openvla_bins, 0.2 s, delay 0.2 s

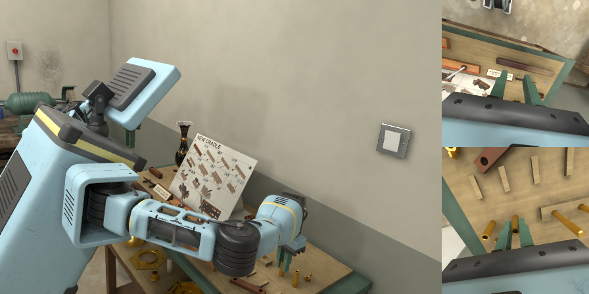R 193 369 1049, -7 95 30, -59 -28 76, 15. L -387 -13 1432, -6 95 29, -62 -27 74, 32. Base. Camera 1487, 7 -95 -30

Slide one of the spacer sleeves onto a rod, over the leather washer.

119 93 128 128 128 128 0 128 128 128 128 128 128 74 128 128 128
